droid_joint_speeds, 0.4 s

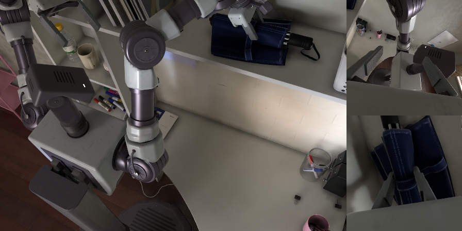R joints 157 -10 136 72 42 69 100, 539 -367 1564, 21 -34 -92, -98 -1 -22, 43. L joints 131 33 -41 95 -67 63 -45, 229 24 1708, -29 -81 -51, -94 14 31, 104. Torso joints 915. Camera -211 -559 2298, 43 33 -84, 45 -88 -12

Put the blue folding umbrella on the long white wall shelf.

[-0.07, -0.05, -0.17, 0.04, 0.25, -0.13, 0.14, 0.68, 0.00, 0.00, 0.00, 0.00, 0.00, 0.00, 0.00, 0.00, 0.000]
